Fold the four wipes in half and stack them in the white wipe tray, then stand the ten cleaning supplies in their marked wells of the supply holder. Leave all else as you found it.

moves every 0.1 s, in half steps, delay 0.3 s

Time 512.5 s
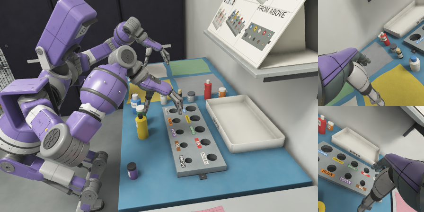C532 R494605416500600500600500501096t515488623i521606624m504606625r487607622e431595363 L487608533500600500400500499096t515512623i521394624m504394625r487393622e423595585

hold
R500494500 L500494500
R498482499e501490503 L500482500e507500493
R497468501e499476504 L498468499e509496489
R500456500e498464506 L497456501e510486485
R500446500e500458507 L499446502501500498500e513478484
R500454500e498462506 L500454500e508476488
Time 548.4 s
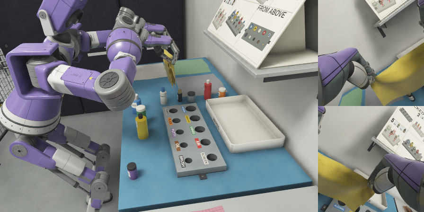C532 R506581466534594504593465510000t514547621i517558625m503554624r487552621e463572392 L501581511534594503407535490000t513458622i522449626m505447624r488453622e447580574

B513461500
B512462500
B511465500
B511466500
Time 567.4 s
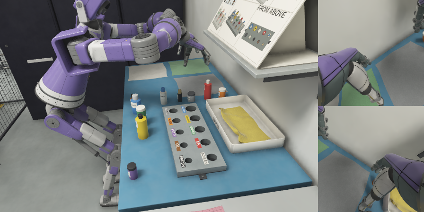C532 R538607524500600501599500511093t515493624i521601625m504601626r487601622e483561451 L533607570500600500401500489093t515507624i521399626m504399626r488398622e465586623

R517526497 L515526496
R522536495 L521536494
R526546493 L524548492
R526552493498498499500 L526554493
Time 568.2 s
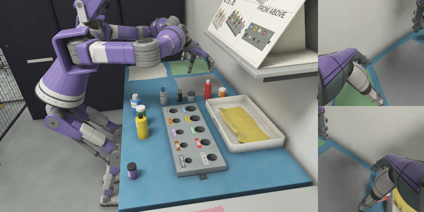C532 R544618522500600500599500511093t515493624i521601625m504601626r487601622e484567452 L538618568500600500401500489093t515507624i521399626m504399626r488398622e465590620

R510558499 L507558500e495518497
R506556502 L504558501
R504554501 L504554501500500500500
R503550499 L503548499
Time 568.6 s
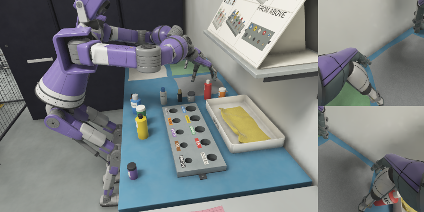C532 R547628522500600500599500512093t515493624i521601625m504601626r487601622e484573454 L542628567501600500401501488093t515507624i521399626m504399626r488398622e465596618

R501534498 L503532499
R500518500 L500520500
R499510502 L500508500
L500504500
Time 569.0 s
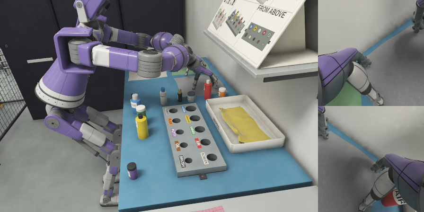C532 R549641522500600500599500512093t515493624i521601625m504601626r487601622e484579456 L543641567501600500401501488093t515507624i521399626m504399626r488398622e463600617

R500500500
L500500500
hold
hold
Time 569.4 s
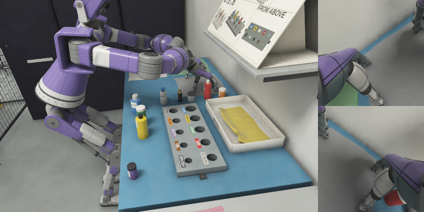C532 R548644522501600500599499512093t515493624i521601625m504601626r487601622e484580456 L543644567501600500401501488093t515507624i521399626m504399626r488398622e463601617

L500502500
R501504498 L500504500
R501508498 L500508500
R501510498 L500508500
R500508500 L500508500
R500508500 L500510500
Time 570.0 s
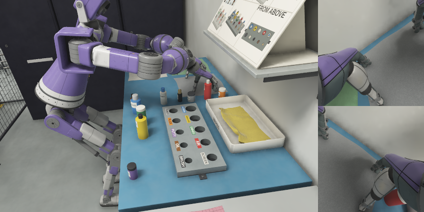C532 R549644522501600500599499512093t515493624i521601625m504601626r487601622e484580456 L543644567501600500401501488093t515507624i521399626m504399626r488398622e463602616

R500510500
Lm500499500
Rt501500500
hold
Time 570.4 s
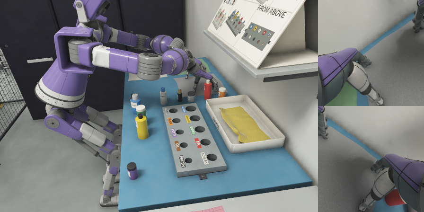C532 R549645522501600500599499512093t515493624i521601625m504601625r487601622e484581456 L543645567502600500401501488094t515508624i521399626m504400625r488398622e463602616

L500510500
R500512500m501500500
Lm500498500
Rm501501500 Lt501499500
Rt501501500
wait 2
Rt500507500i500495500m500494500r500496500 Lt501493500i500501499m500505500r500504500
hold
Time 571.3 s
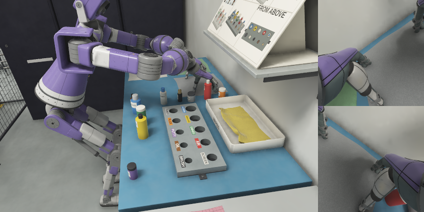C532 R549645522501600500599499511094t515492624i521601625m504601625r487601622e484581456 L543645567501600500401501488094t515508624i521399626m504399625r488398622e463602616

Rt500508501i500495500 Li500503499m500506500r500504500
Rt501509501i500495500m500493501r500496500 Lt500492501i500505500m500506501r500504500
Rt501503501i500495500m500498501r500496500 Lt500497501i500506501m500507501r500504500
Ri500495500r500496500 L500510500i500506501r500504500
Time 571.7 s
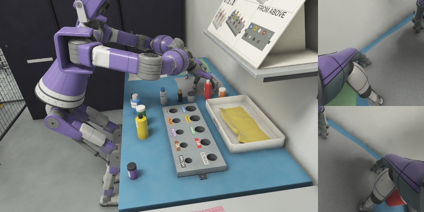C532 R549645522502600500599499512089t514494624i521596625m504600624r487598622e484581456 L543645567502600500401502488090t515505624i521401625m504400625r488402622e463602616

Ri500495500r500496500 Li500505500r500504500
R498510499i500495500r500496500 Lt500498500r500504500
Ri500495500r500496500 Lr500504500
Ri500495500m500499500r500496500 Li500504499m500501500r500504500
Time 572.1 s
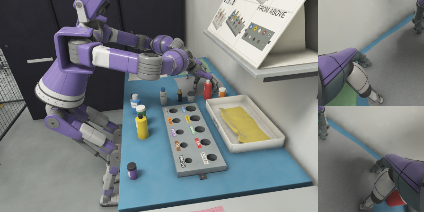C532 R549645522501600500599499512085t514495624i521591625m504600625r487594622e484581456 L543645567502600500401502488085t515504624i521407626m504401625r488406622e463602616

Ri500495500r500496500 Li500504500r500504500
Ri501495500r500496500 Lt500498501i500505500r500504500
Rt500502500r500495500 Li500506501r500505500
Ri500495500r500495500 Li500506500r500505500
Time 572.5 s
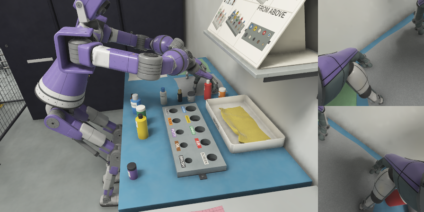C532 R549645522501600500599499512083t515495624i520586625m504600625r487589622e484581456 L543645567502600500401502488083t515505624i521412625m504401625r488411622e463602616

Ri500495500r500495500 Lr500505500
Rr500495500 Lt500499500i500504500r500505500
R497512501r500495500 Li500505500r500505500
Rt501504501i500499500m500499501r500503500 Li500505500r500505500
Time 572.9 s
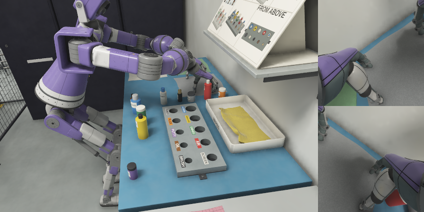C532 R549645522501600500599499512083t515495624i521586625m504599625r487583622e484581456 L544645567502600500401502488082t515505624i521414625m504402625r488417622e463602616

Rt501519502i500491500m500494501r500507500 Lr500505500
Rt502534500i500483499m500490501 Lr500505500
Rt503546496i500477497m500486500 Li500505500r500505500
R501512498t503543495i500481497m500486500r500499500 Li500505500r500506500
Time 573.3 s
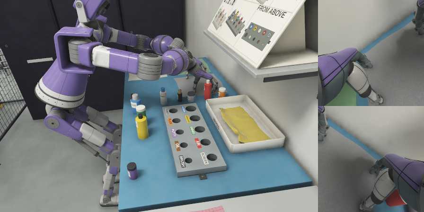C532 R549645522502600500599498511083t514495624i521586625m504599625r487581622e484581456 L544645567502600500401502488081t515505624i521415625m504402625r488423622e463602616

R504512498t504539492i500486497m500486499r500494500 Li500505500r500505500
R506510499t504533488i500484495m500482497r500488500 L500512500i500505500r500506500
Rt502518492i499484496m500482498r500484500 Li500505500r500506500
Ri499486496m500483498r500484500 Li500505500r500506500
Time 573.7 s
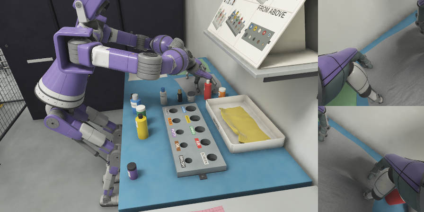C532 R548645522500600500599500512029t516531623i521563623m504586625r487585622e484581456 L543645567502600500401502488080t515504624i521417625m504402625r488429622e463602616

R498508499t501511496i499485496m500489499r500488500 L497510501r500506500
Rt502514494i500483494m500492499r500490499 Lr500506500
R498510499t502516492i500481493m500493499r500492499 Lt500490502i500504500m500503501r499482500
Rt502518491i499480492m500494499r500494500 Lt501475501i500512498m500508500r500477500
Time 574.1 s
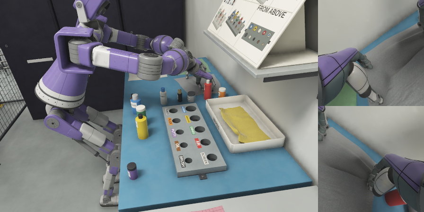C532 R549646522501600500599499512001t517545618i520556623m504567623r487567622e484581456 L544645567502600500401502488079t515505624i521418625m504403625r488436622e463602616

Rt502519490i499479492m500495500r500495500 Lt502460498i500520497m500512500
Rt502518491i499481492m500496500r500496500 Lt502457496i500520496m501514499r500492499
Rt504517492i497480492m500496500r500495500 Lt503459493i500515497m501512499r500502499
Rt505518491i498479490m500496499 L505512503t504463489i499516496m500516498r500509500
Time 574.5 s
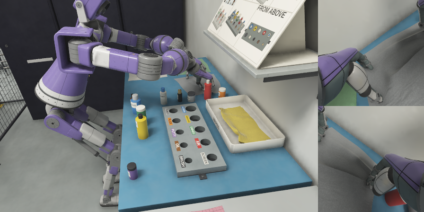C532 R549646521501600500599499511000t516548618i522551623m504559621r487558622e484581456 L543645567501600500401501488070t515501625i521425624m504405625r487421622e463602616

Rt506519490i498478490m500496499r500496500 L502508501t503475490i499516496m500518498r500514500
Rt506521489i497478490m500496499r500497500 Lt501487494i499514496m500517498r500516500
L497506501t501489495i500515496m500514498r500514500
Ri497479489m501495498r500498500 L500506500t502487494i500517495m500510499r500511500
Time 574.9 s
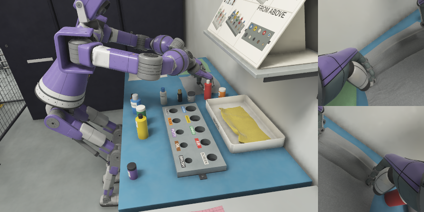C532 R549645522502600500599498511000t513548619i521549624m504555622r487553622e484581456 L544645567501600500401501488008t517456618i520446621m504421624r488422622e463602616

Rt507520490i497479489m501493498r500497500 L500506500t502485493i500518494m500508499r500508500
R500500500500500500500t507521489r500497500 L500502500500500500500t503483492i498519493m500506500r500507500
Ri497480489 Lt503481491i499520492m500506500r500506500
Rm501492497 Lt504480491i499521491m500505500r500506500
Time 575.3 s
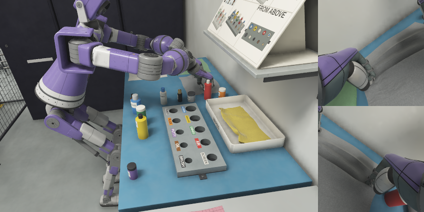C532 R549645522502600500599498511000t512550618i521546624m504556623r487550622e484581456 L543646568501600500401501488000t516456619i520449623m504438622r488439622e462602616

Rt508522488r500499500 Lt504478489i497522490m500505499r500506500
Lt505478489i497522489m500505499
Rm500492496 Lt505477488i497523488m500505499r500504500
Lt505476488m500505499r500503500
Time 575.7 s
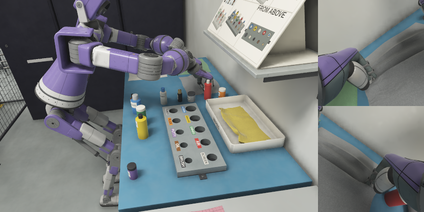C532 R549645522502600500599498511000t512550619i521544623m504556624r487548622e484581456 L544645568502600500401502488000t514456620i521451625m504444622r488447622e462602616

Rt507522487 Lt506475487i497522488
Lm501505498r500502499
Lt506474487m501506498
R500498500 L498502499
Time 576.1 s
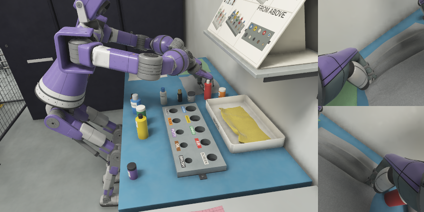C532 R549645521502600500599498511000t512551619i521544623m504556624r487547622e484581456 L543645568502600500401502488000t513456620i521453625m504446622r487451622e462602616

R500494500 L498496499t506474486
R500486500 L498488499t506473486m500507497
R498476499 L500478500
R497470501501500498500 L500472500501502498500
R496470499 L500468500
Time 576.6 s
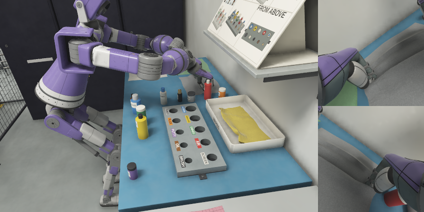C532 R549645521502600500599498511000t512551619i521544623m504556624r487547622e484581456 L543645568501600500401501488000t513455621i521453625m504446623r487453621e462602616

R497470498 L500468500m501509496
R497470501498502499500 L500470500
R497474501t507519490i498487493r500504500 L498476499498500499500
R497482501501500498500t505512494i499492496m500495498 L497482501
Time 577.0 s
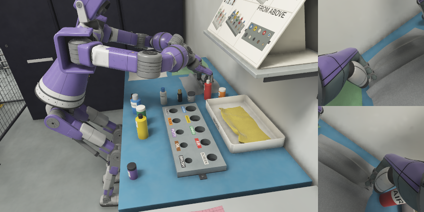C532 R549639521502600501599498511000t512551619i521544623m504556624r487547622e484578454 L543640567502600501401502489000t512453620i521456624m504445624r487453621e463600617

R498490499t504504498i500496499m500498500 L499488502
R500496500t502496501i500501500m500501500
Rt501491503i499504502m500502501
Rt501492502
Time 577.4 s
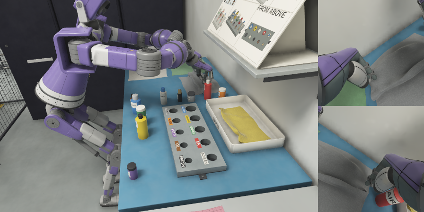C532 R548634521504600501599496511000t512551619i523544623m504556624r487550622e484576453 L543634568503600500401503489000t512453620i521456623m504445624r487453621e463598618

hold
Ri501503501
Rt502496502
Rt502494502i502506502m500501500r500502500 Lt507480489i498514492m501506496r500497501
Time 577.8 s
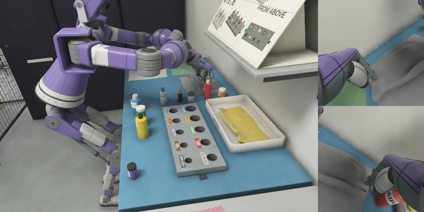C532 R548633521504600501599496511000t511546620i522546624m503558625r487551622e484575453 L543634568503600500401503489000t512453620i521456623m504445624r487453621e464598618

R500502500t501485503i503514504m500508500r500511501 L498502499t505499499i500494502m500494500r500491501
R497504501499500502500t501476502i502526504m500515500r500517501 L497504498t503523504i502475503m500486501r499475501
R494506501t501477501i501524502m501515500r500520500 L494506498502500501500t503533505i501472502m500482501r500472501
R494510501498500503500i500515499m501511500r501512499 L491508499m500484501r501481500
R494512501499498504500t501493501i499509498r500509499 L489510498501500503500t501516501i499485499m500489500r501490499
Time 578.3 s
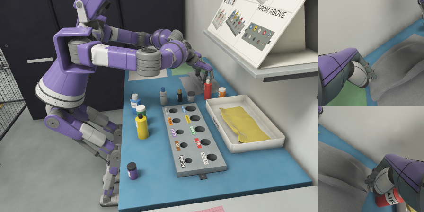C532 R548633521504600501599496511000t512540622i523549625m503559625r487554622e484575453 L543634568503600500401503489000t512452620i521454624m504443624r487450622e464598618

R494514501t501498501i498506498m500502500 L492512497r500496499
R494514501t501500501 L495514497m500497500
R497514501t501501501 L497514498
R500514500 L498514499
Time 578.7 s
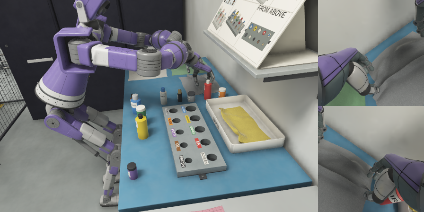C532 R547635522501600500599499511041t513518623i524572627m504575625r488573622e484576454 L541636567502600501401502489045t515484625i522424626m504423625r488424622e463599618

R500516500t502501500i499500499 L500514500
R500516500 L500514500
R500516500t501500500 L500516500
R500516500 L500516500
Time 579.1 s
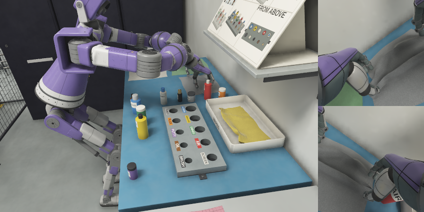C532 R546638522501600500599499512042t514518624i522575626m504575625r487575622e484577454 L540638567501600501401501489048t515485625i521422625m504422625r487422622e462600618

R500516500 L500516500
R500512500 L500514500e499498502
R500510500 L500510500
L501506503
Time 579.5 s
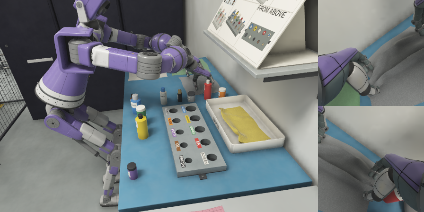C532 R546642522501600500599499512042t515519624i521575625m504575625r487575622e484579454 L540642567501600501401501489048t515485625i521422625m504422625r487422622e462602618

R500504500
hold
hold
hold
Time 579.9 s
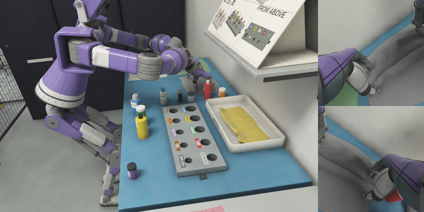C532 R546644522501600500599499512042t515518624i521575625m504575625r487575622e484580454 L540644567501600501401501489048t515485625i521422625m504422625r487422622e462602618

hold
R499502502 L498502499
R499504502 L498504499
R499506502 L498506499
R500506500 L500506500
R500508500 L500508500
R501508498 L500508500
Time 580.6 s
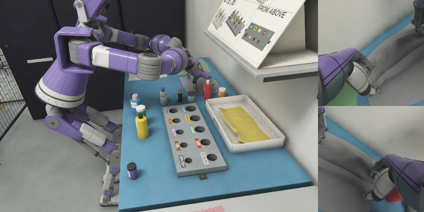C532 R546644522501600500599499512042t515518624i521575625m504575625r487575622e484580455 L540644567501600501401501489048t515485625i521422625m504422625r487422622e461602618

R500508500 L500508500
R500510500
hold
hold
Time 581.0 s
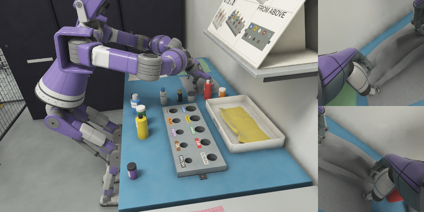C532 R546645522501600500599499512042t515518624i521575625m504575625r487575622e484581455 L540645567501600501401501489048t515485625i521422625m504422625r487422622e461603618

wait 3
Rt501500501
hold
Rt501501501
hold
R499510497499500502500t502500500 L502508501500500500500
R501508498498500503500 L502510501501500503500
Lt500499500
L500508500501500503500
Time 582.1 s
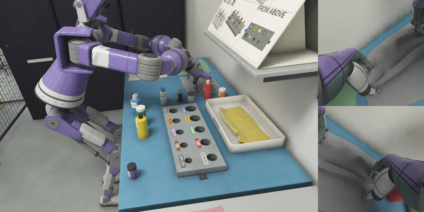C532 R546645522501600500599499512041t514519625i521575625m504575625r487575622e484581455 L540645567501600500401501489048t515485624i521422625m504422625r487422622e461603618

hold
hold
R498510499 Li500499500
hold
hold
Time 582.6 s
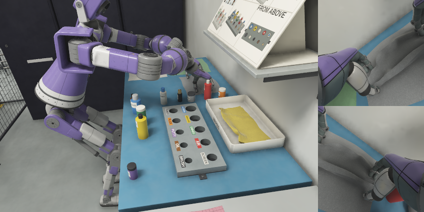C532 R546645522499600499599501512041t515518625i521575625m504575625r487575622e484581456 L540645567500600501401500489048t515485624i521422625m504422625r487422622e462602617

R501508498 Lm500499501
L500510500
hold
Rm499500501
Lm501499501
hold
Rt502494500i500506501m499507501r500506500 Lt500505500i500492501m501493501r500494500
R499510497501502503500t502487499i500511500m500515500r500512500 L500508500t500512499i500485500m501485500r500488500
Rt502479499i500517500m500523500r500516500 Lt500520499i500477499m501477500r500484500
Rt500478499i500525499m500530499r500517500 Lt500519499i500470496m500471498r500483500
R504510498500500500500t499488500i500524498m500527498 Lt500516499i500474494m500469496r500484500
Rt498496500i500519497m500522497 Li500493499m500472496
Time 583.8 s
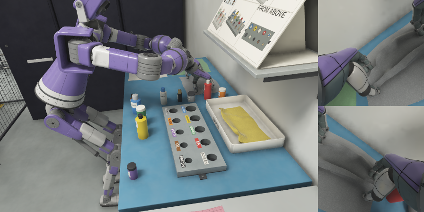C532 R546645522499600500599501512048t516514625i521577625m503577625r487581622e484581456 L540645567500600501401500489055t515489624i521420626m505418625r487416622e462602617

Ri500502500m500516498 L502508501500500500500t500504500i500503502m500482496
Rt499502501i500494502m501509499 L500506500i500507503m499502501
Rt499508502i500490503m501495502r500498500 Lt500502500m499513504
Rt500518502i500487503m500487503 L497508501i500502501m499515504
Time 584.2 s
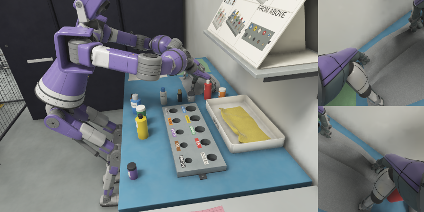C532 R546645522500600500599500512095t516494624i521604624m503604624r487597622e484581455 L540646567500600501401500489096t515509624i521388621m505385622r487396622e462603617

R498508499t500530501i499482503m500483503 Lt500503499
R498510499t501542497i499476502m500481502 L497510501t500503499m500508502
Rt501533497i499482501m500486501 L497510501500500500500m500508502
R499512497t502523495i500484498m500486499r500496500 Lm500508501
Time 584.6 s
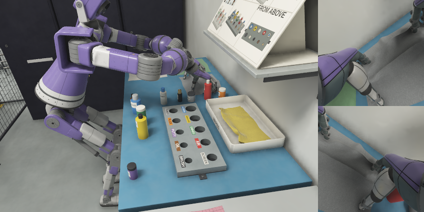C532 R547645522500600500599500512091t515497625i521599626m504608624r487596622e484581455 L540645567500600501401500489096t515509624i521395624m504389624r487395622e462603617

Rt501507496i500482496m500486498r500490500 Lt500504498m500509501
R495510497499500502500t499474502i501500498m500496500r500491500
Rt498467503i501510498m500507500r500501500 Lm500509502
R497510498t499465502i501522499m500516501r500510500 Lt500501500
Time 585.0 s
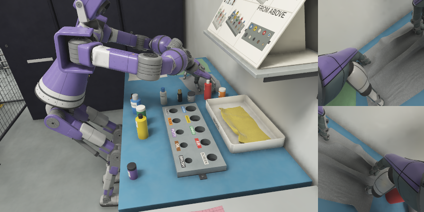C532 R547645522501600500599499512038t516534623i520585627m504589626r487595622e484581455 L541645567501600501401501489096t515510623i521395625m504391625r487395622e461603617

R497510498t499470500i500516500m500516500r500511500 Lt500499500m500510502
Rt499473498i500507500m500508500 Lt501497501
Rt500476497m500504500 Lt501496501m500510502
Rt500487496 Lt501495502m500511502
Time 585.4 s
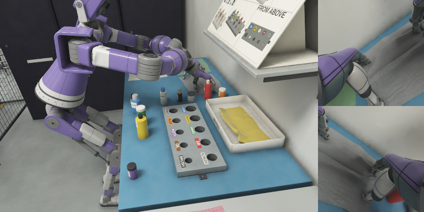C532 R547645522501600500599499512054t516518624i521587625m504587625r487589622e484581455 L541645567501600501401502489096t515512622i521395625m504392624r487395622e461603617

Rt500501500 Lt501494502
Rt500509502 Lt501493502
Rt500511503 Lt501494501m501511501
R499508497500502500500t500500501i500507499m500511500r500508500 L498508499500500500500t501497500i500499499m501509501r500498500
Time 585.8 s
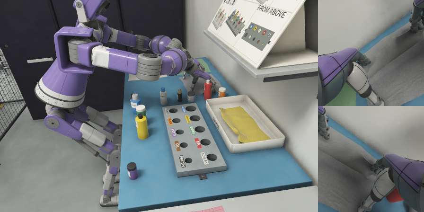C532 R546645522501600500599499512096t515485622i521598625m504597625r487598622e484581455 L540645567502600501401502489096t515511623i521395625m504393625r487395622e461603617

R499506497499502497500t501495499i500508499m500514500 L498506499499500497500t500499500
R499504497501500496500t502493498m500515499r500507499 L498504499501500496500
R498504499501500496500t500494498m500503500 L497504501501500496500i500499500m500502501
R497504501501500496500t500495498m500497500 L497504501501500496500m500496500
